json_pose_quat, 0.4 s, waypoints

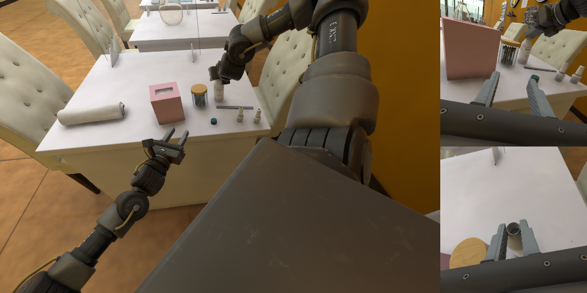R 540 -630 131, 65 -50 -58, -61 -79 0, 22. L 486 -319 62, 34 -94 0, -94 -34 0, 46. Camera 97 -61 526, 38 -50 -78, -79 -61 0
{"right": {"position": [0.540, -0.630, 0.131], "rotation": [0.149, 0.839, -0.289, 0.436], "gripper": 0.022}, "left": {"position": [0.486, -0.319, 0.062], "rotation": [0.404, 0.580, -0.405, 0.579], "gripper": 0.046}}

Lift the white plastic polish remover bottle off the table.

{"right": {"position": [0.540, -0.630, 0.133], "rotation": [0.150, 0.840, -0.286, 0.437], "gripper": 0.000}, "left": {"position": [0.486, -0.319, 0.063], "rotation": [0.404, 0.579, -0.405, 0.581]}}
